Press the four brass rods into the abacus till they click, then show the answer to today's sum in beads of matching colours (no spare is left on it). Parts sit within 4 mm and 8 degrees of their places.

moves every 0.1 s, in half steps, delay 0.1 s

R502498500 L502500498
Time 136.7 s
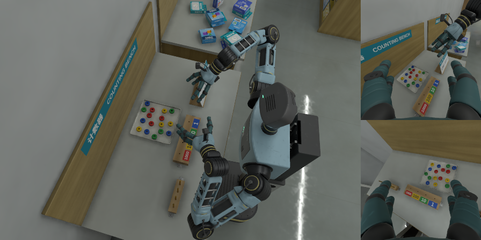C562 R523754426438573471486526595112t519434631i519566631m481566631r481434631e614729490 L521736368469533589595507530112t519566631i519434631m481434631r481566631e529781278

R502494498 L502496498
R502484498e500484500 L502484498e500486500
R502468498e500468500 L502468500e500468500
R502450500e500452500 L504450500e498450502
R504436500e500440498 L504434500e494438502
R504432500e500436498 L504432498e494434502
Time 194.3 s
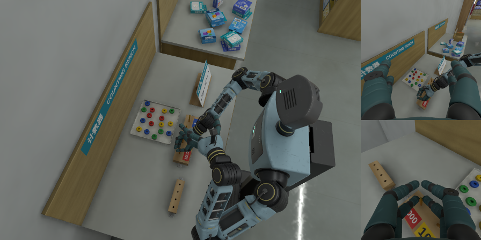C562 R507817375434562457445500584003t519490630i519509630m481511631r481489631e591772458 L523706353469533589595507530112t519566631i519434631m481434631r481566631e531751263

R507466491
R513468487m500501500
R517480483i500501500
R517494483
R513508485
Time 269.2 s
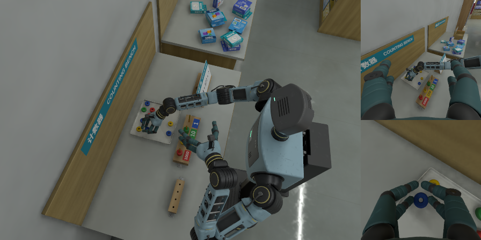C562 R460834412437572471458500591003t519489628i519508627m481521631r481478631e571785440 L523717353470533589595507530112t519566631i519434631m481434631r481566631e531762263

R602426523
R608432523
R610436525
R614442525
R616448524
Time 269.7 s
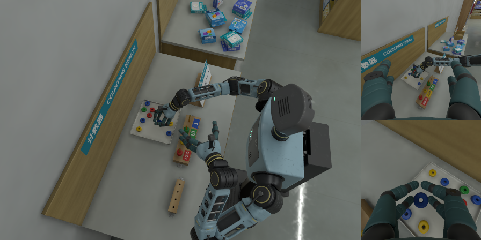C562 R480819416437572471459500591003t519489628i519508627m481521631r481478631e587785455 L523717354470533589595507530112t519566631i519434631m481434631r481566631e531762264

R618454526
R620458526e601432568
R620464526
R618472526
R606484521
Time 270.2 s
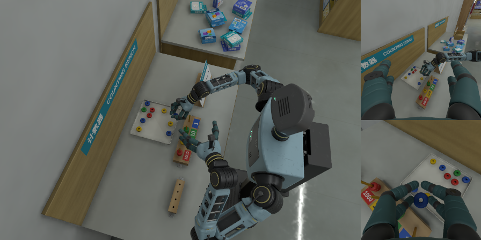C562 R503809422437572471459500591003t519489628i519508627m481521631r481478631e608774469 L523717354470533589595507530112t519566631i519434631m481434631r481566631e531762264

R589498516
R565512508
R542524503
R522524501500498500500
hold
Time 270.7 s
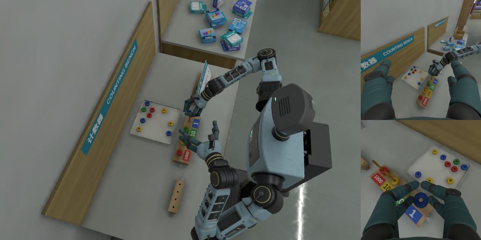C562 R519809426437572471458500591003t519489628i519508627m481521631r481478631e621756476 L524717354470533589595507530112t519566631i519434631m481434631r481566631e531762264

hold
hold
hold
R502504498
R502510498
R502520498
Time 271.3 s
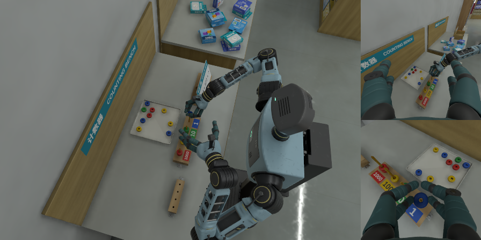C562 R521811426437572471458500591003t519489628i519508627m481521631r481478631e622756476 L523717354469533589595507530112t519566631i519434631m481434631r481566631e531762264

R502532498
R502550498
R502566498
R504582498
R504588498
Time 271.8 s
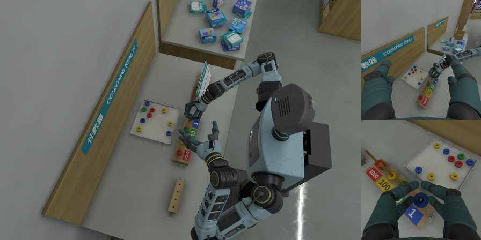C562 R520819426437572471458500591003t519489628i519508627m481521631r481478631e622762474 L523717354469533589595507530112t519566631i519434631m481434631r481566631e531762264

R504578500
R502558500
R502534500
hold
hold
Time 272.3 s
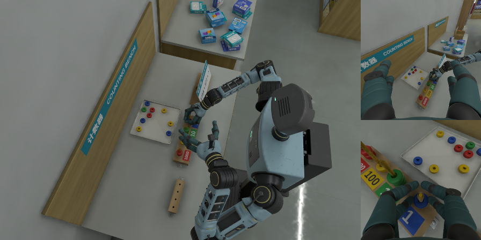C562 R521833426437572470457500590003t519489628i519508627m481521631r481478631e623771469 L523717354469533589595507530112t519566631i519434631m481434631r481566631e531762264

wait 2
R502500500i500501500
Rt500496501i500505502m500493498r500507498
R502496500t500488502i500514503m500501499r500499499
R502492500t500484502i500519503m500506500r500494500
R502476498t500487502i500516503m500507501r500493501
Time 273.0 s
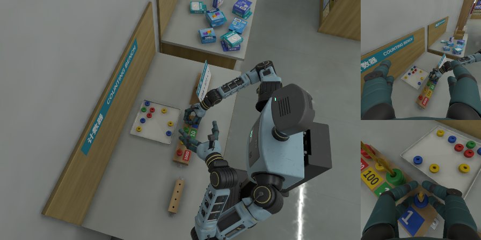C562 R521834426437572471458500591011t519485629i519512629m481522631r481478631e623771469 L523717354469533589595507530112t519566631i519434631m481434631r481566631e531762264

R502458498m500506501r500493501
R502430498i500505501m500503501r500497501e496456524
R500410502m500501500r500499500e492438533
R489392511500504500500t500499500e486430535
R477386524500510500500
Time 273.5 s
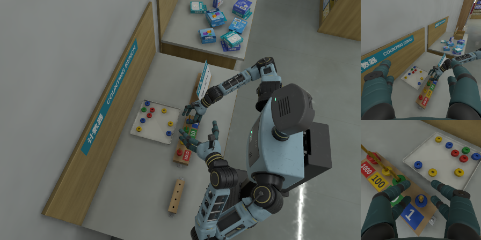C562 R521824426437572471458500591039t519472631i519528631m481529631r481471631e623765472 L523717354469533589595507530112t519566631i519434631m481434631r481566631e531762264

R471390548500516502500
R475402572500522504500e505444516
R492424595498526504500e544490493
R513450613498532504500e574534469
R540474624498536506500e597558448
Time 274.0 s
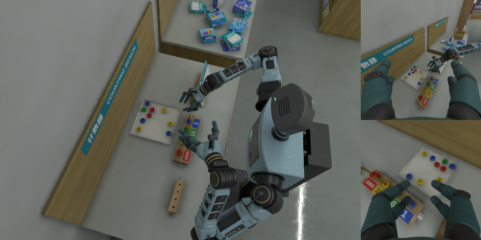C562 R516805434434572477466500594040t519472631i519528631m481528631r481472631e623753477 L523717354470533589595507530112t519566631i519434631m481434631r481566631e531762263

R560492626500538506500
R578502621502538504500e605564419
R588506616502538504500e598568403
R597502608502538504500e587570390
R603496597502536504500e574568383
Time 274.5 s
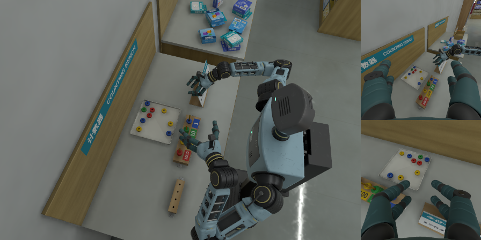C562 R526800461428569494491500600041t519472631i519528631m481528631r481472631e643765464 L523717354470533589595507530112t519566631i519434631m481434631r481566631e531762264

R606486585500532502500e559558386
R603480575500528502500e541554393
R590476560500522500500e529538416
R573476543500516500500
R548482525
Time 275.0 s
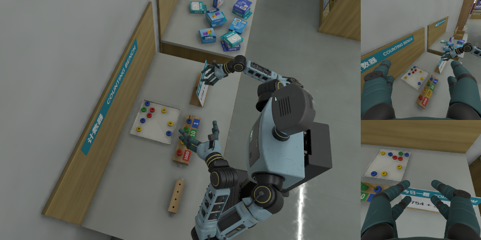C562 R546797479426567509513500599041t519472631i519528631m481528631r481472631e654776442 L523717354470533589595507530112t519566631i519434631m481434631r481566631e531762263

hold
hold
hold
R502500500
hold
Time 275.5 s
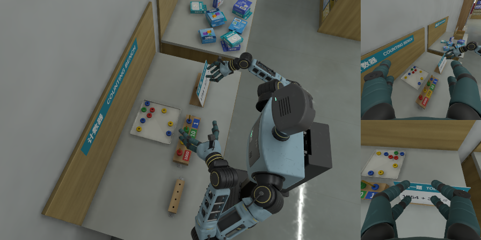C562 R552795482427567512516501599041t519472631i519528631m481528631r481472631e656777438 L523717354469533589595507530112t519566631i519434631m481434631r481566631e531762263

hold
hold
hold
hold
hold
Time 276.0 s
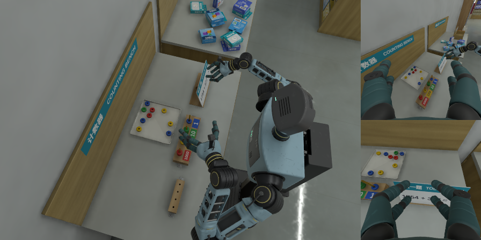C562 R552795482427567512516500599041t519472631i519528631m481528631r481472631e656777438 L523717354469533589595507530112t519566631i519434631m481434631r481566631e531762263

done
